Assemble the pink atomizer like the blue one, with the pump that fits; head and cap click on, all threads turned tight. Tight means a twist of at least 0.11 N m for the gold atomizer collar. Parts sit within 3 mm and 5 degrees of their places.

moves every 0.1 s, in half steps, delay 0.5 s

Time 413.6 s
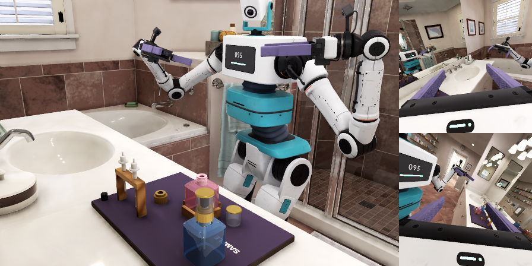C518 R480529554560507420426468441128e471576652 L543517474404507526526500597128e619583479

hold
B503500504
B509500515
B518500529
R499502496 B527501543
L499502498 B535502554
L501502497 B540502562
B543503568
B545503571
R501500497 B544503571
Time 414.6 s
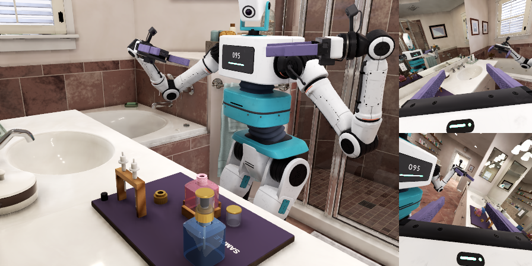C518 R478529549563507423428468438128e465576645 L545517471402507521521500598128e620583479

B542503567
B538502561
R501498502 B532502551
B524501539
L501498502 B516501526
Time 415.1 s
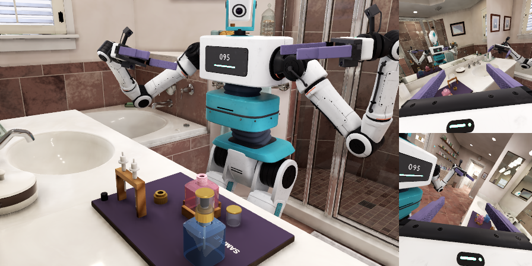C518 R472529515580507440445468423128e436576606 L555517456400507497497500600128e626584481

B507500512
R499500503 L498498501
hold
hold
hold
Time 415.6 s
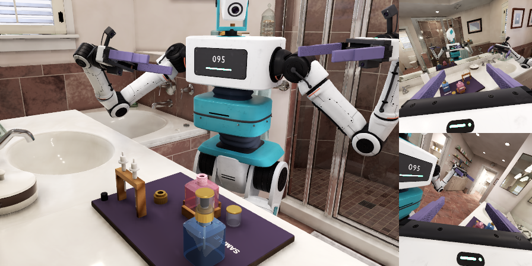C518 R474529482591507460464468412128e419576565 L568517444403507475475499597128e631584485

R500500500 L500502500
hold
hold
L481510490501500497460
L460520476502498495460
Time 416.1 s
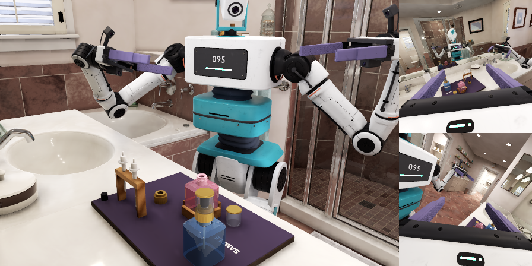C518 R474529481592507461465468412128e418576562 L569517443404507474474500597128e632583485

L439528466502496493460
L428534458503496490460
L420538454505494490460
L418542453505494490460
L416542455502494489460
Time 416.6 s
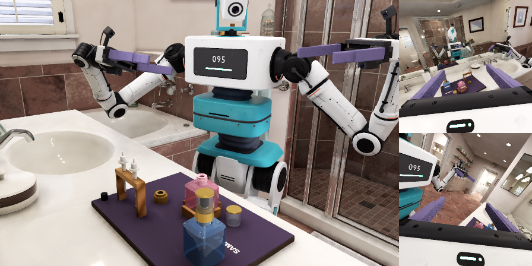C518 R474529481592507461465468412128e418576562 L566519442404508474474499596126e632583485

L415540458502494489474
L415538462505494490500
L413538465505494490500
L417536470503496490500
L422534477503496490500e517398452
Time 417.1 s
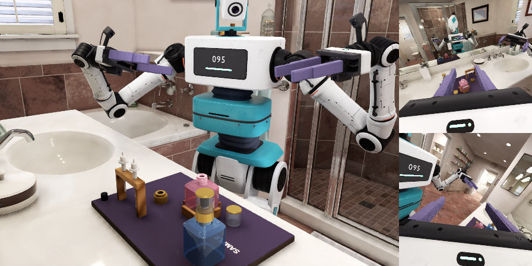C518 R474529481592507461465468412128e418576562 L545529430406518471470498595047e634580483

L435528485504496492500e518386460
L457520488502496495500e509402471
L471516489501496497500e491464475
L471512491501496497500e470522470
L468512492501498497500e456548467
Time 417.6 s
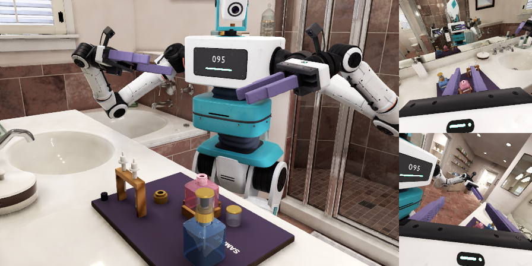C518 R474529481592507461465468412128e418576562 L521539421410529468466499594032e639563471

L466514493501498496500
L447524493504498492500
L423532493505496490500
L407538495505496490500
L404538498503496490500
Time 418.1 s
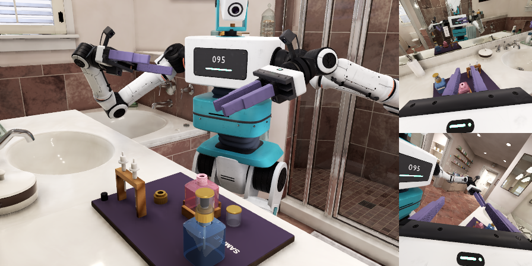C518 R474529481592507461465468412128e418577562 L511544418412534466463499593032e638548462

L407538501503494490500e391522467
L408538503504494488500e397510473
L410536504504494488500e400506480
L416536502503496490500
L433530503502496493500
